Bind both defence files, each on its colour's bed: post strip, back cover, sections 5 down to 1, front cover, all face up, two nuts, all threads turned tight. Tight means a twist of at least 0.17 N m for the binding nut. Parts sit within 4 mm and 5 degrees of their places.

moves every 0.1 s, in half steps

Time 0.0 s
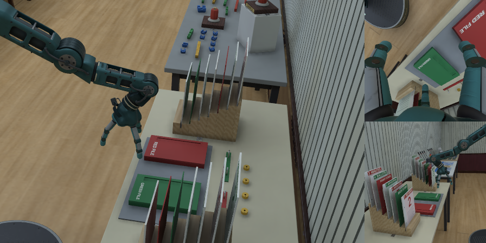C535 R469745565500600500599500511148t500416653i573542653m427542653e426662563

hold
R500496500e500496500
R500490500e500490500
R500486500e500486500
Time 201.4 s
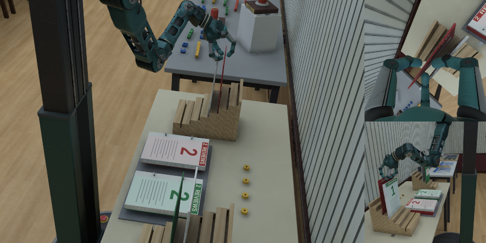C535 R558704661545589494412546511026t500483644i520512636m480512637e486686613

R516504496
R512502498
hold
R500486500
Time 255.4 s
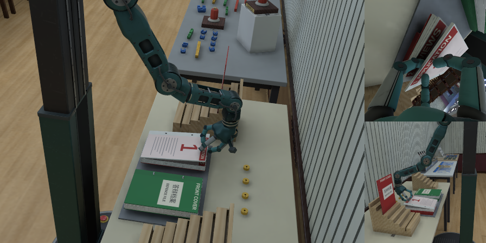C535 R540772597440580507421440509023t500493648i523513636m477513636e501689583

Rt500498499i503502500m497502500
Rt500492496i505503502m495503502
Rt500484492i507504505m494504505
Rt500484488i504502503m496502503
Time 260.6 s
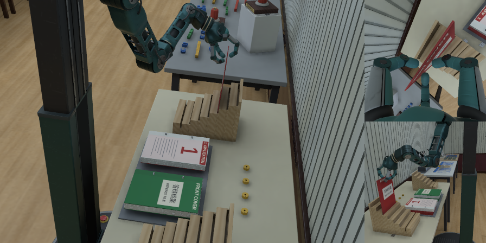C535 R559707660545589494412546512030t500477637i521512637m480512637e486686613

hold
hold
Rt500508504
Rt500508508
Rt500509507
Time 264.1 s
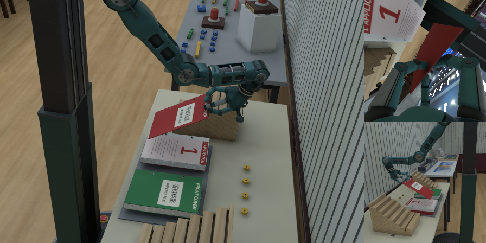C535 R537729601412547512453412504019t500498645i522513637m478513637e515680585

R466548468495504510500
R488544490
R500526500498500501500
hold
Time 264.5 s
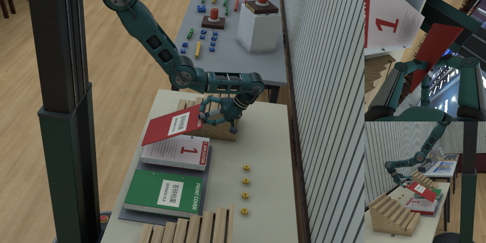C535 R534736598411544512456410506019t500498645i522513637m478513637e513682583

R503500501
hold
hold
R500512500
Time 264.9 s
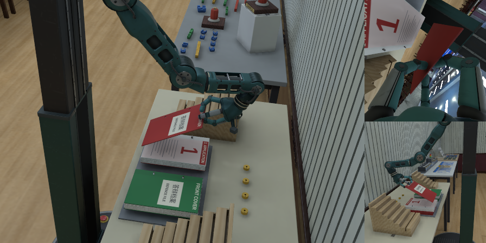C535 R534736598411544512456410506019t500498645i522513637m477513637e513682583

R500526500499500498500
R502534499
R500534500501500497500
R500532500501500497500
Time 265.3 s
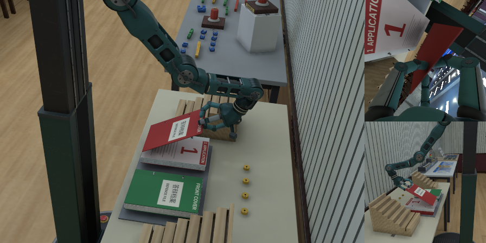C535 R534743598412546512455411506019t500498645i522513637m477513637e515681583

R499532498500500496500
R504526499499500492500
R504522499498500488500
R506520500497500482500
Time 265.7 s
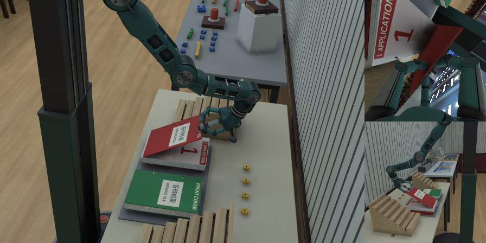C535 R535749598415552511449414507019t500498645i522513637m477513637e514681583

R504518500498500477500
R504518500497500475500
R504520499496502478500
R507528497497502482500
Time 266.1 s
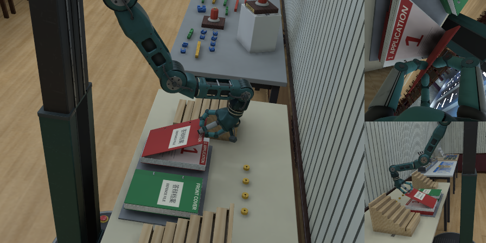C535 R536754598425565511436424509019t500498646i522513637m477513637e506686582

R510536498498500484500
R510542498498500484500
R508542499498500484500
R506542500498500484500
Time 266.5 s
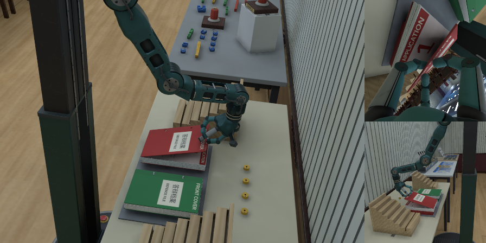C535 R539763597433573510427432510020t500498646i523513636m477513636e503688582

R504542500499500485500
R504534499498500488500
R506526498498500490500
R506520500499500492500
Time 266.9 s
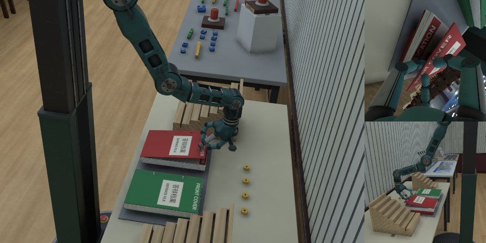C535 R540770597438578509423438511020t500498647i523513636m477513636e501689582

R504518500499500492500
R503512501
hold
R500500500
hold
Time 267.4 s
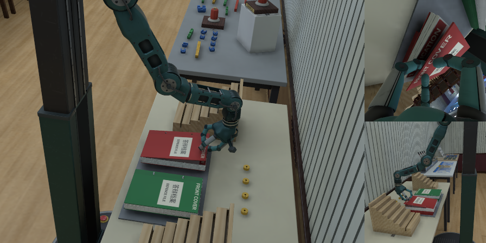C535 R540772597440580508421440511020t500497647i523513636m477513636e501689582

hold
Rt500510492i498499500m502499500
Rt500499500i499500500m501500500
Ri501500500m499500500
Rt500498500i502501500m498501500
Rt500498499i503502500m497502500
Rt500497499i503502501m496502501
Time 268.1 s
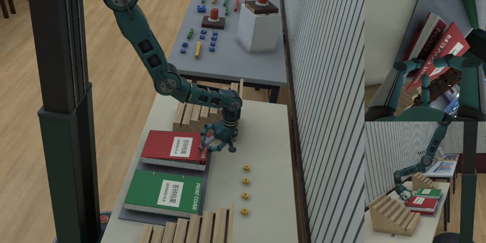C535 R540772597441580508421440511025t500494647i524514636m475514636e501689582

Rt500486495i507504506m493504506
Rt500481491i505503504m495503504
Rt500479489i503502501m498501501
Rt500484488i499499497m501499497
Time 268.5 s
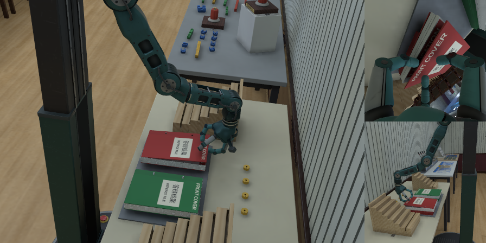C535 R540772597441580508421440511046t500474637i529517639m471517639e501689582

Rt500492490i497498497m503498497
Rt500502499i497498498m503498498
Rt500507504i496498499m504498499
Rt500507505i496498500m504498500
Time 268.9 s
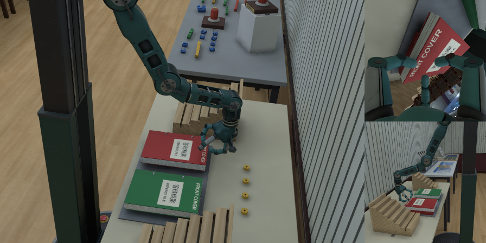C535 R540772597441580508421440511040t500474635i525515637m475515637e501689582

Ri496497500m504498500
Rt500502501i496497500m504498500
Rm504498500
hold
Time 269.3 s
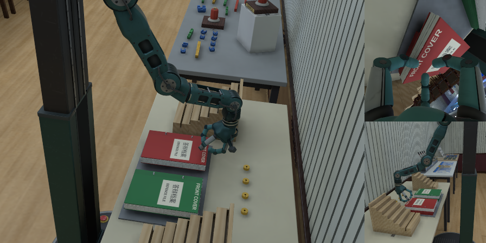C535 R540772597441580508421440511032t500476636i521512637m479512637e501689582

hold
R512498498500502496500
R526496494498502490500
R535482495498500488500
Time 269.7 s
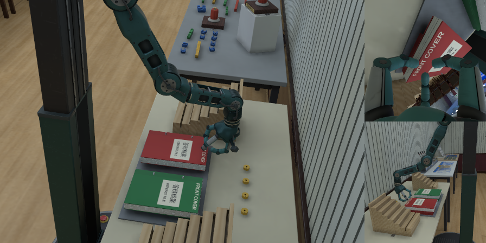C535 R543771597444583508418444512030t500477637i521512637m480512637e501689582

R535460497498500488500
R529434498499500492500
R518416497
R509416496
